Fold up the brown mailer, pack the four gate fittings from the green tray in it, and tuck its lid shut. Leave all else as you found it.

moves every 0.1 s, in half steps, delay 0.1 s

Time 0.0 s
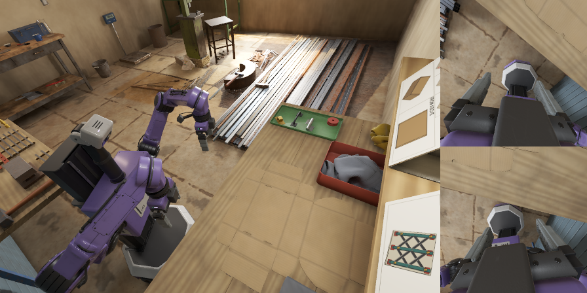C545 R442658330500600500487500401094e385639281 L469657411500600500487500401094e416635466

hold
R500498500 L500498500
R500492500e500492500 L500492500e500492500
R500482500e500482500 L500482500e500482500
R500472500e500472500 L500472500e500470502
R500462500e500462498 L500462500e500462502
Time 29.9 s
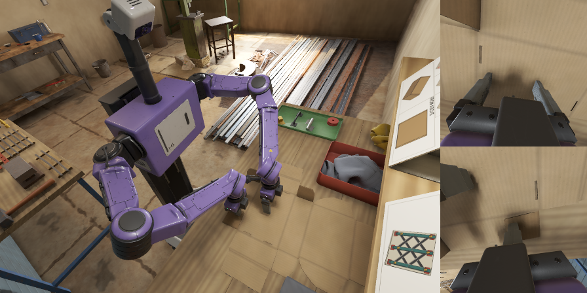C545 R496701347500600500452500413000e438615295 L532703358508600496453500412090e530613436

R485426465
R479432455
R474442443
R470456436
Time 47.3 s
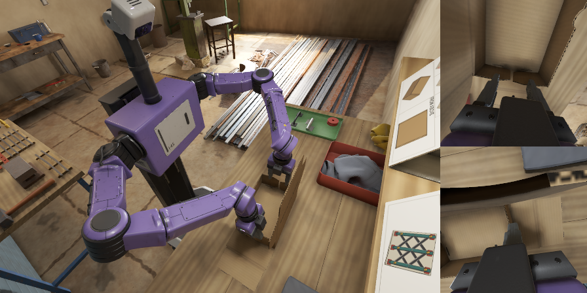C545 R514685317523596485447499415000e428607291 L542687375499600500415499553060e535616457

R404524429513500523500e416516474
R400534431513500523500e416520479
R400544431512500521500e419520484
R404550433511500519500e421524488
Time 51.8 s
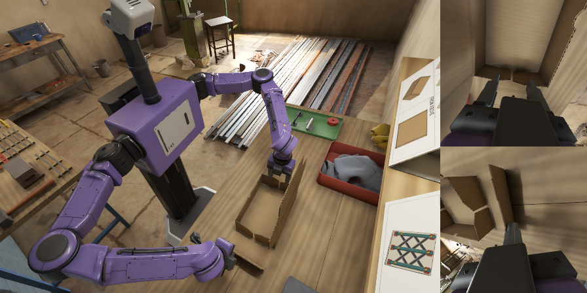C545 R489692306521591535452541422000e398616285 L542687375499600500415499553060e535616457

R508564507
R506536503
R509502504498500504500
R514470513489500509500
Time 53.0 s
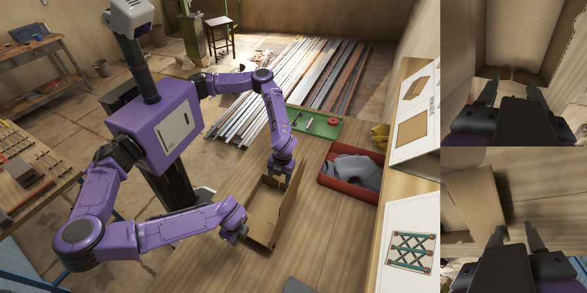C545 R496684319504600508448509415048e419605288 L541687374499600499415500553060e535616457

R539518556490500506500e571492531
R534536543494500497500e549508520
R524550530492500491497e528520509
R515562514491500484500
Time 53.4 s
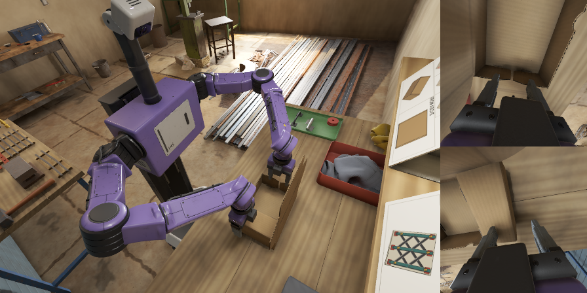C545 R502685329500600499447500415075e431602293 L542687374499600499415500553060e535616457

R509566504488500484486
R502566496487500485500 L505522501
R498556489483500487485 L505518501
R496546486483500491500 L505514501
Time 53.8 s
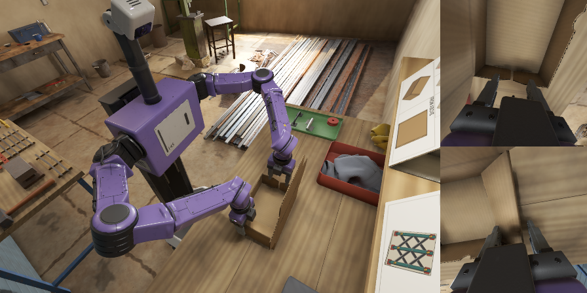C545 R503694330509599493447499415058e434606294 L542687375499600499415500553060e535616457

R495532484483500494487 L504512500
R496522486
R496518489493500500490 L504512500
hold
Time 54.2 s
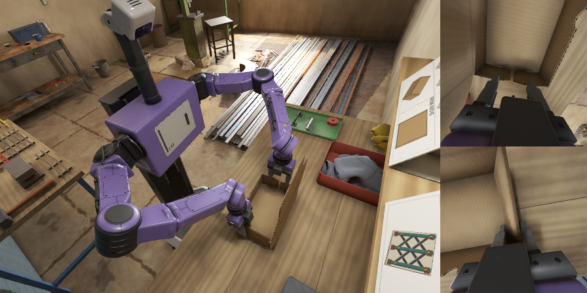C545 R502699329514598485447495415031e435606294 L542687375499600499415500553060e535616457

R499512494497500502490
R499512494497500502490
R500512496495500503490
R501512497496500505491
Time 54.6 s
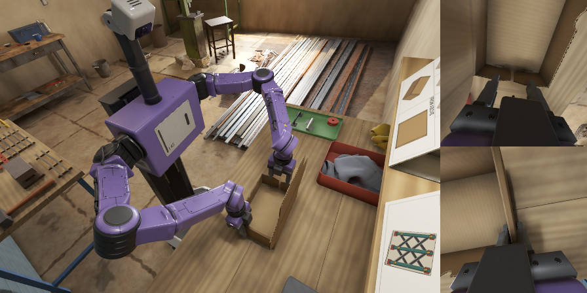C545 R502700328515598485447495416018e433607294 L542687375499600499415500553060e535616457

R502510499494500506492e512508505
R502510499494500506493e512506505
R502510499494500506493
hold
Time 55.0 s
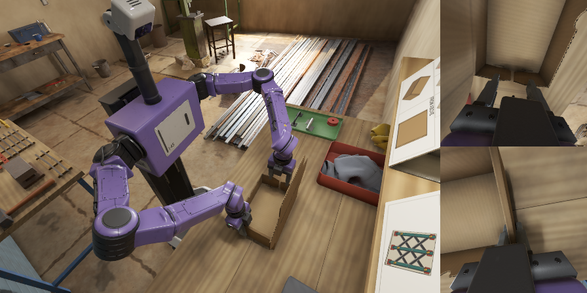C545 R502700328516598486447496416014e433608293 L542687375500600499415500553060e535616457

hold
hold
hold
R502510499494500506507 L502496499
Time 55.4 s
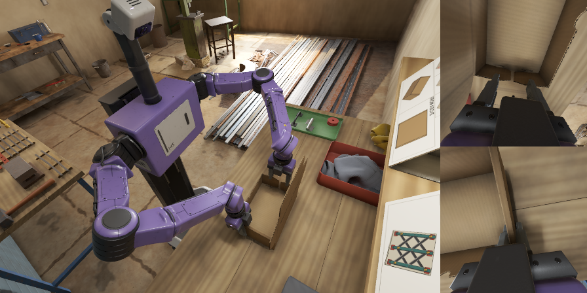C545 R502700328516598486447496416013e433608293 L542687375500600499415500553060e535616457

L499482494
L483472462498500501500e496488472
L463468424497500502482e490490439
L445472393493498504500e484498412
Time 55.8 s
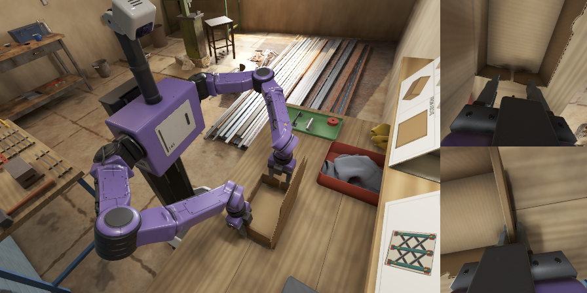C545 R502700328515598485447495416014e433607293 L542685373499600499415500553060e535615456

L439478378493498504463e476502398
L437484375491498505500
L437488375491500505487
L437494375491500505500e453512393
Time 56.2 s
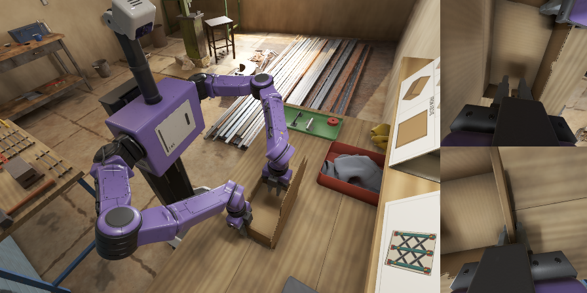C545 R502700328515598484447494416014e434607293 L534681358498600497415500552023e532614440

L436496373491500505500e443514397
L434500374490500506500e436522396
L437502379490500503490
L449514403492500502500
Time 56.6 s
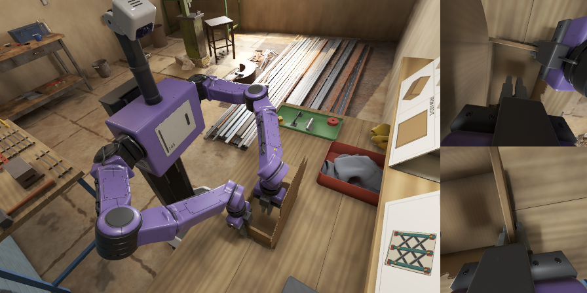C545 R502700328514598484447494416014e434608293 L522680335494599492415499552010e523616423

L466528432494500501500
L484530463
L495528484
R501512497 L501522495
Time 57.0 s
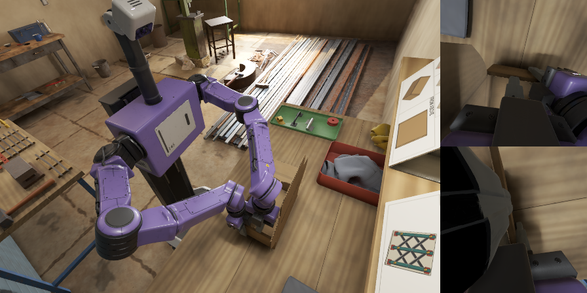C545 R502700328514598485447494416014e434608293 L515682322493599489415499553000e513619411

R501516497 L501522497
R501518497 L502526499
R501522497 L502536499
R500524496 L502536499501500502500
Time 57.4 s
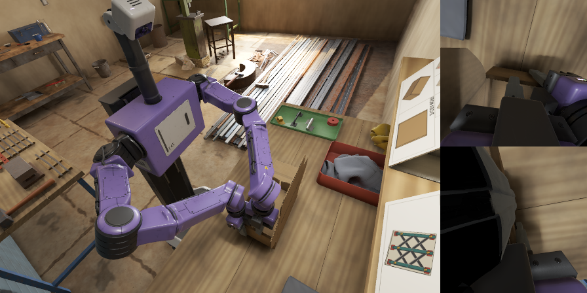C545 R502700328514598485447495416014e434608294 L515684321493599488415501552000e513620411

R500528496 L502536499
R498528497
R500530496
hold
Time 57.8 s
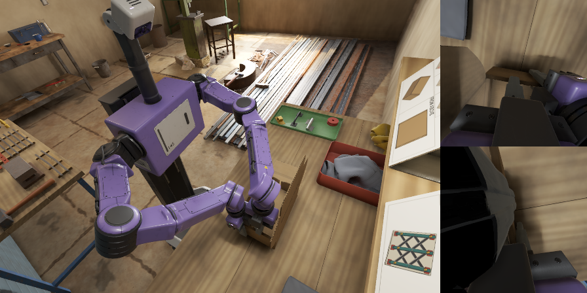C545 R502701328515598485447495415015e434608293 L515685321493599487415501552000e513621411

hold
R500518496
R500510496
hold
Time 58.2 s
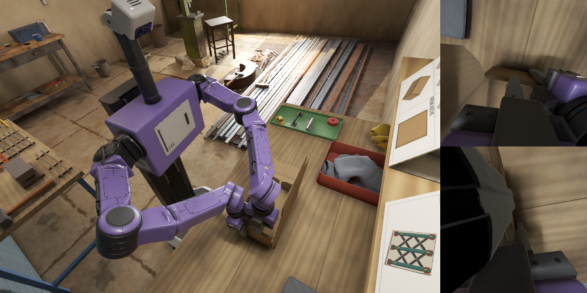C545 R502702328515598485447495416015e434609293 L515685321493599487415501552000e513621411

R500504496
hold
hold
R501502497499500503510
R501502497501500502500 L501528497
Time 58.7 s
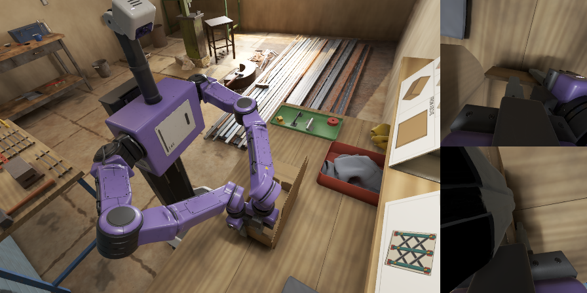C545 R502702328515598485447495416015e434608294 L515685321493599487415500552000e513621411

R501500497 L501514497
L503498505503498501500e507498508
L516476539504486500500e539480540
R502500499500500500492 L531454582507470500500e567460577
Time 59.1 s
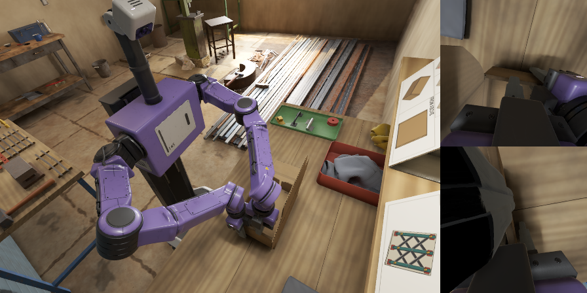C545 R502702328515598485447495416025e434608293 L515685321492599488414500552000e513621411

R501500502 L547444623509452499500e584442611
L554452649512440500500e580436627
R501500502500500500497 L560474660513426502500e569442636
L563490662513414502500e554448635
